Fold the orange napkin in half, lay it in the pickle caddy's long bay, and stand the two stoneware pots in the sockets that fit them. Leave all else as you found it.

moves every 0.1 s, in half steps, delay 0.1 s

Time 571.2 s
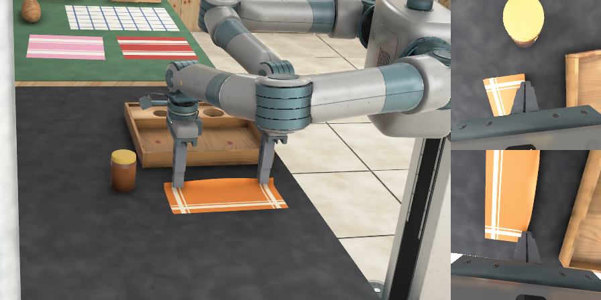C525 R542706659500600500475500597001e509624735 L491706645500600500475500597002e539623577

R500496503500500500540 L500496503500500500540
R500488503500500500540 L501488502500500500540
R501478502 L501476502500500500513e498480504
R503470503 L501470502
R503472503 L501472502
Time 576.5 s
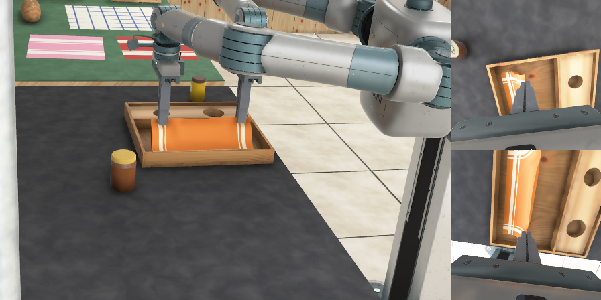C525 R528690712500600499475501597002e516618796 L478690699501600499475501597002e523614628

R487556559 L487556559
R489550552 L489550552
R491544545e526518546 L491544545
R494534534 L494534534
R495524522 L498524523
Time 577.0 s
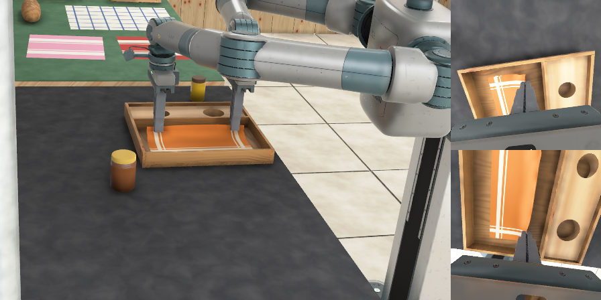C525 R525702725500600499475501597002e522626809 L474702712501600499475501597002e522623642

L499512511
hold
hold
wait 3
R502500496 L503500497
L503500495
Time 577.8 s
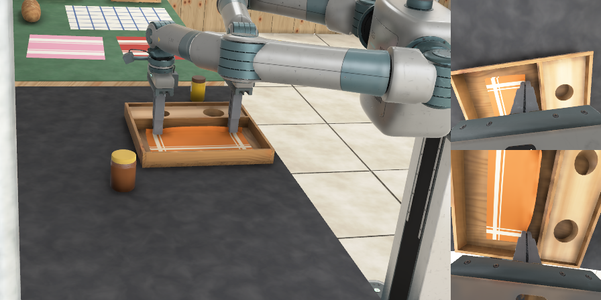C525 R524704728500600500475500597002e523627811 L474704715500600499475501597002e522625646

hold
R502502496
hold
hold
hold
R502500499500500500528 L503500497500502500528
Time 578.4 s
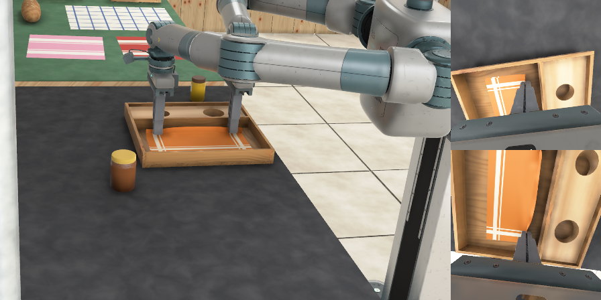C525 R524704727500600500475500597002e523627811 L474704714500600499475501597002e522625645

hold
hold
hold
R502498499 L502498499
R503486500 L502486499
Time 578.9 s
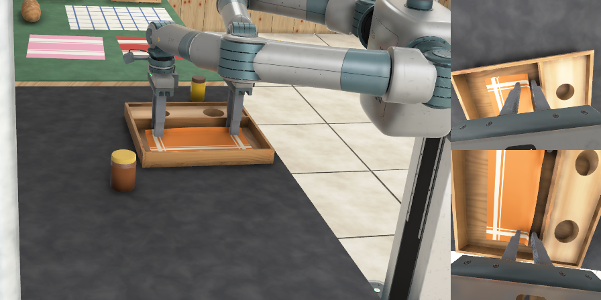C525 R524704727500600500475500597030e523627811 L474704714500600499476501597030e522625645

R503468500 L502468499
R503438500 L504438499e501458502
R501412502500500500503 L503410497e505442496
R496400517 L500394487e505434490
R489406536500500500508 L498396473500500500509e506438479
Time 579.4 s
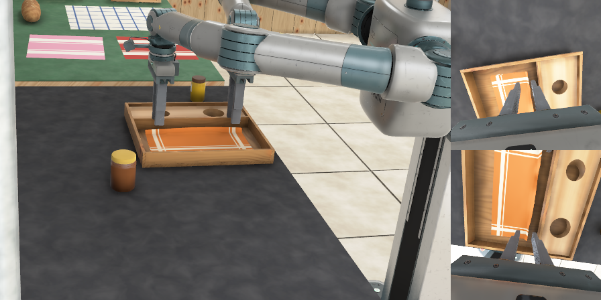C525 R524693727500600499475501597033e523622812 L474694714500600499475501597030e523620645

R476428568 L493416446
R463452592502500499507 L488438418500500500514
R454472615 L481462388
R450482627502500499508e586502595 L476478370500500500510
R448486633501500502500e589506589 L474486359
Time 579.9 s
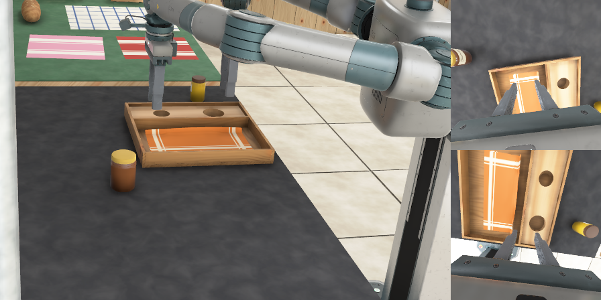C525 R517681744501600499475501597056e533615824 L471679700500600500475500597058e523610634

R448488633501500502508e587506581 L475488356500500500509
R447490635e580506566 L476490358
R447490635503500500508 L475490356500500500509e520496407
R447490635 L475490356e519494418
R451492628 L475490356500498500510e522494421
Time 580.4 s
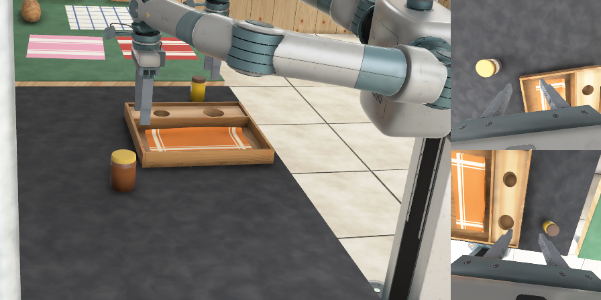C525 R506678771501600499475501597071e551616841 L466676671500600500476500597076e526609612

R462510603 L476492358e521500427
R473528573 L477496365e521504435
R484540540 L483512391500500500500e514508454
R493538516501500502503 L489530423e510518468
R498526504 L495540457
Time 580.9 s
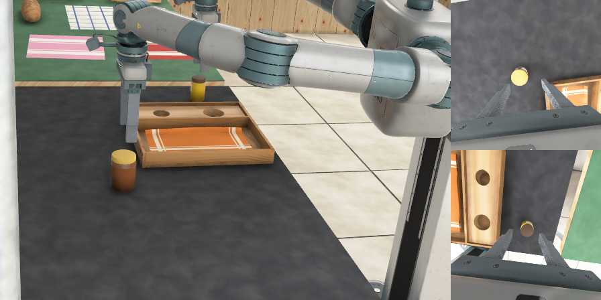C525 R499682789501600500475501597071e560618847 L461676645500600500475500597086e531609596

L499538480500500500503
L500526494
R503502497
hold
hold
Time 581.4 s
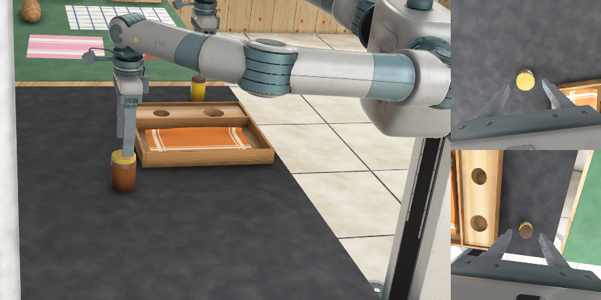C525 R499684789500600500475500597074e561619847 L460681641500600500475500597089e531612594

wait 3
R502508499 L504510499500500500497
R502516499500500500493 L502520499500500500492
R502534499 L502540499
R500550500501500502495 L500556497500500500495
R500558500 L500566497
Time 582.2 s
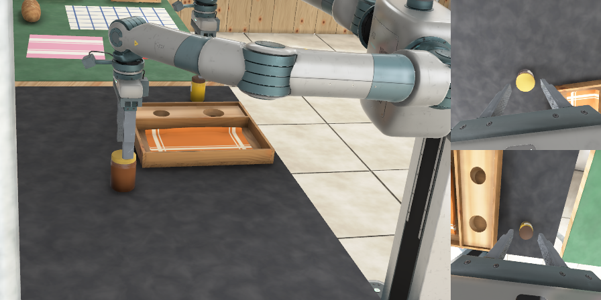C525 R499686789500600500475501597067e561620847 L460684641500600500475500597081e531614594

R502556499 L500564497
R502544499 L500550497
R502530499 L502536499
R502516499
hold
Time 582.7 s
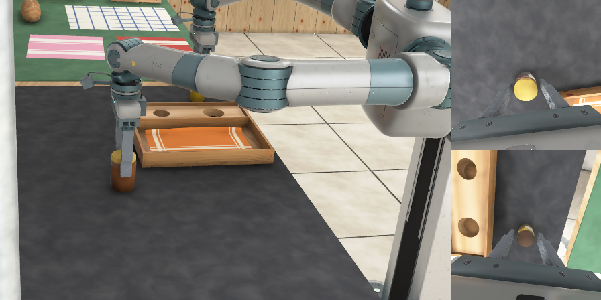C525 R498697789500600500475500597062e560623847 L460695641500600500475500597076e531621594

hold
R502500499500500500460 L503502497498500501460
R502500499500500500460 L503502497498500501460
R502500499500500500460 L503502497500500500460e497490508
R502500499500500500490 L502502499500500500490e498496507
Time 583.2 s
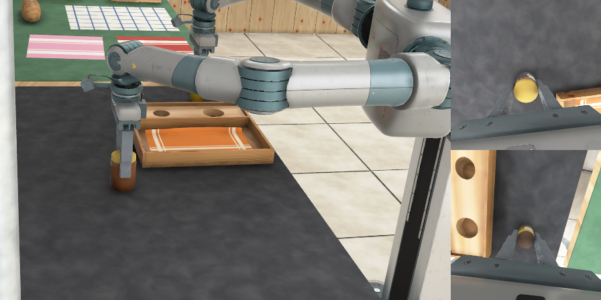C525 R498697789500600500475500597043e560624847 L460696641500600500475500597057e531621594

R502500499500500500490 L502502499500500500490e498496507
R502500499500500500490 L502502499500500500490
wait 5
R503486497 L502486499
R503468497 L503468500
R500438494 L505438503
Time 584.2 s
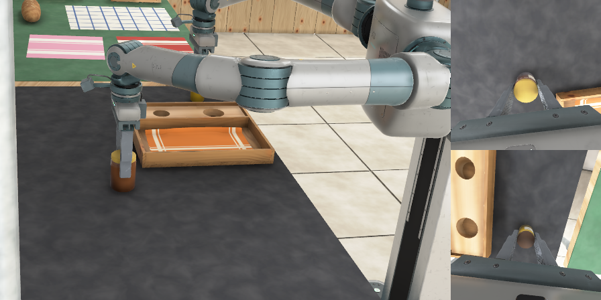C525 R498697789500600500475500597043e560624847 L460696641500600500475500597057e531620594

R498416488 L509414508
R490412469 L518414527
R477424449 L527424550e497456521
R462452419 L542454580e493466529
R451472397 L553476602e488474539
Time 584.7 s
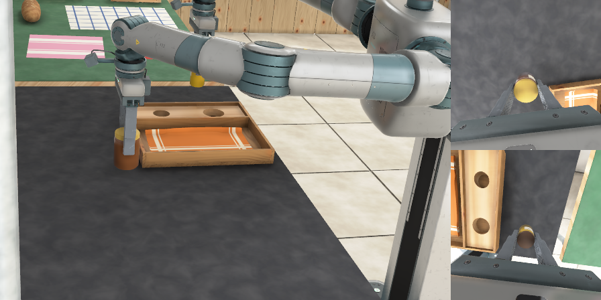C525 R497683785500600500475500597043e557619845 L461682645500600500475500597057e531613595

R446488381 L559492615e486484546
R443494375e398480408 L563498620e483488554
R442496373e401482403 L559498613e483492557
R442496373e407484398 L553498599e484494553
R442496373 L542498574e490496540
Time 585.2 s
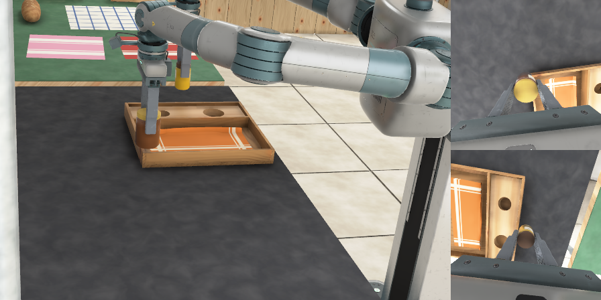C525 R486679763501600500475500597043e538615829 L472679668500600499475500597057e528609603

R446500381 L530500551
R458516404 L518500527
R471532435
R487540466
R497538487
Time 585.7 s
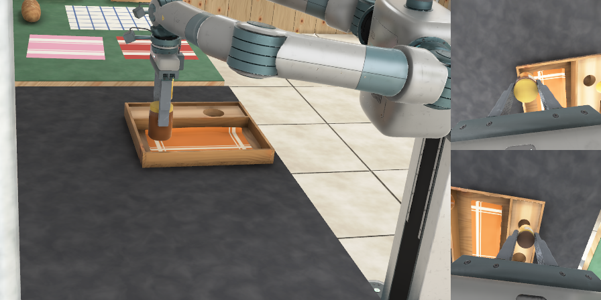C525 R475681741501600501475500597043e523615811 L477679678500600500475500597057e527608609

hold
hold
hold
hold
R502504499
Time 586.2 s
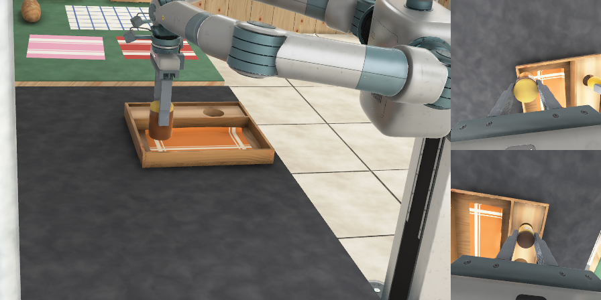C525 R474686740500600500475500597043e523618810 L478679678500600500475500597057e527608609

R502510499
R503518500
R504524499
R504532499
R504536499
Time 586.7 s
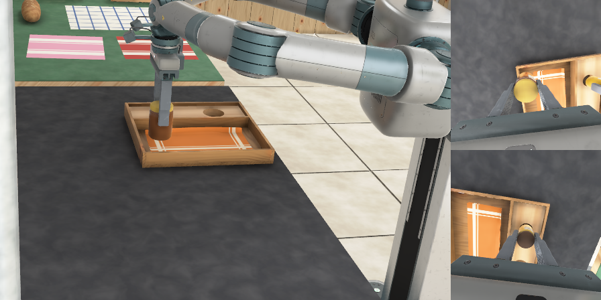C525 R474689740500600500475500597043e523619810 L477679678500600500475500597057e527608609

R503536500
R503530500
R502522499
R502514499
R503508497
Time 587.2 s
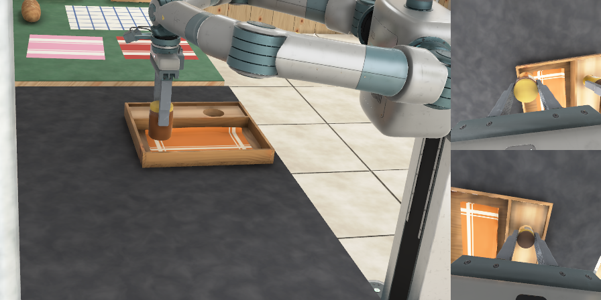C525 R475695740500600500475500597043e522622810 L477679678500600500475500597057e527608609

hold
hold
R503502497500500500519
hold
hold
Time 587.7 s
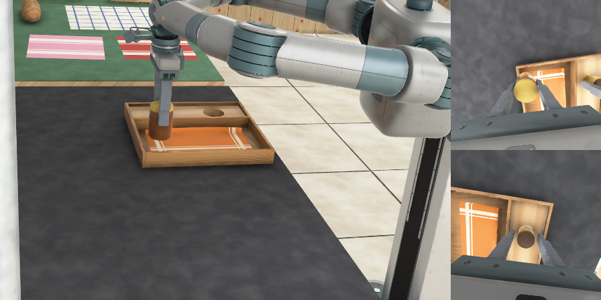C525 R475696740500600500475500597062e522623810 L477679678500600500475500597057e527608609

hold
R503492500
R503480500
R501456502 L505500506
R500430506e502458499 L514498520
R498418523500502500500 L526498546
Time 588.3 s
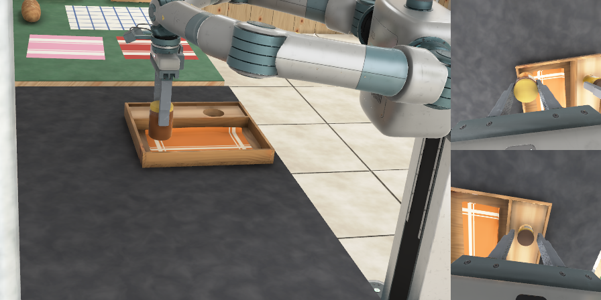C525 R475692740500600500475500597062e523622810 L478679679500600500475500597057e527608609

R495422546500506500500 L542498577
R493440575500510500503 L554498604
R486460601500512500500 L563498623e487492587
R482472618500514500500 L565496629e490488596
R481478626500514500500 L568496632
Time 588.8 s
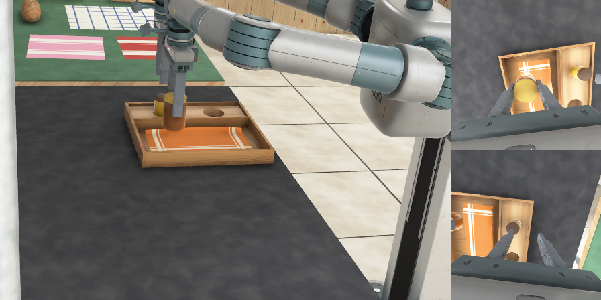C525 R472678753500600500480500598065e527615816 L486679697500600500475500597057e525608619

R481480626500514500504 L568496629
R481480626500516500500 L568496629
R483482619501514502500 L568496629
R484484608503514500500 L566496630e511492617
R489488586503510500500 L568498629
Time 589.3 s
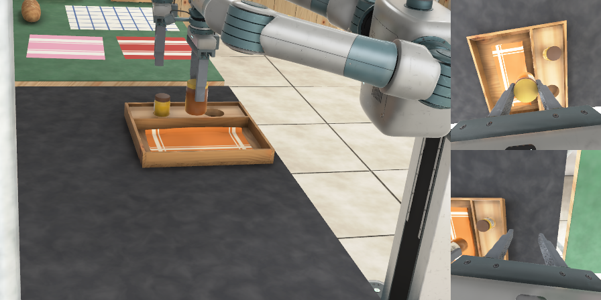C525 R468674778500600499490501600069e536615828 L499678724500600499475501597057e524606640

R492490562 L566498627
R496494535501504502500 L559510610
L544524583
R501500504 L528538552
L515540524
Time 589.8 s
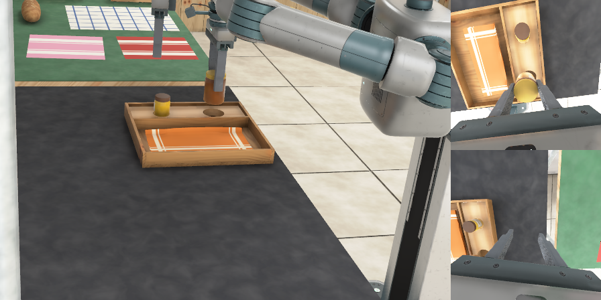C525 R466673789500600500494500600069e540615831 L511680747500600499475501597057e527607663

L506532508
hold
hold
hold
hold
L500502497
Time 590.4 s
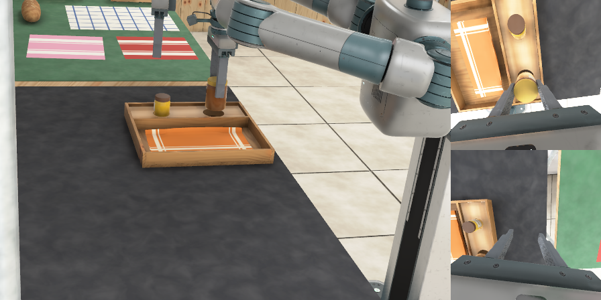C525 R466673789500600500494500600069e540615831 L512685749500600500475500597057e527611666

L500506497
L497514497
L497522497
L497530497
L500534497
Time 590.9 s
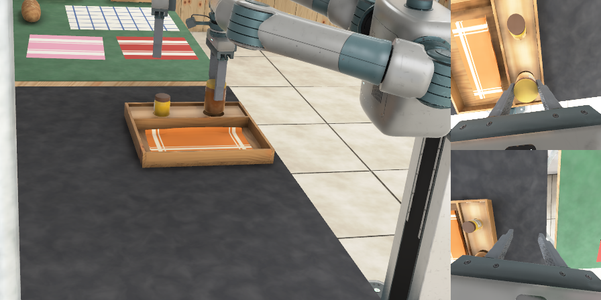C525 R466673789500600500494500600069e540615831 L511688749500600500475500597057e527612666

L502534499
L503530497e501510507
Re495492494 L503522497e501504507
L503514497e501504507
hold
